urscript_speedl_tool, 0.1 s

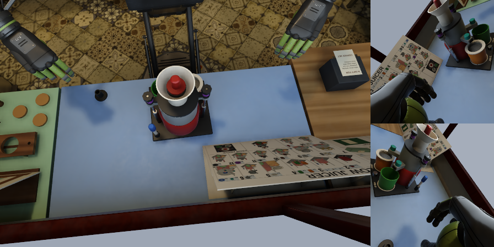R -372 497 315, 1 100 0, 74 -1 -67, 32, tips 15 24 124, 24 70 125, 6 70 125, -10 41 66, -22 39 59. L 289 500 397, 0 100 0, 54 0 84, 39, tips 15 -20 125, 21 -73 126, 4 -74 125, -12 -74 121, -28 -76 109. Base. Camera 1513, -2 96 29, 100 2 0

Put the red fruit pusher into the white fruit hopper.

speedl(in_tool([-0.009, -0.017, 0.001, 0.00, 0.00, 0.00]), a=5) # right
rq_move(171) # right
set_thumb([0.000, 0.000, 0.000]) # right
set_index([0.000, 0.000, 0.000]) # right
set_middle([0.000, 0.000, 0.000]) # right
set_ring([0.000, 0.000, 0.000]) # right
set_little([0.000, 0.000, 0.000]) # right
speedl(in_tool([0.000, 0.000, 0.000, 0.00, 0.00, 0.00]), a=5) # left
rq_move(152) # left
set_thumb([0.000, 0.000, 0.000]) # left
set_index([0.000, 0.000, 0.000]) # left
set_middle([0.000, 0.000, 0.000]) # left
set_ring([0.000, 0.000, 0.000]) # left
set_little([0.000, 0.000, 0.000]) # left
set_base([0.000, 0.000, 0.00])
